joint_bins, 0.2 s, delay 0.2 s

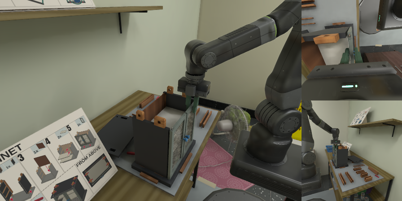R joints -37 9 104 0 67 -52, 359 147 243, 0 0 -100, -100 1 0, 16. Torso joints 439. Base. Camera 179 752 614, 46 -75 -48, -86 -51 -2

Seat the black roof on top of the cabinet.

128 127 127 128 130 128 56 128 128 128 128
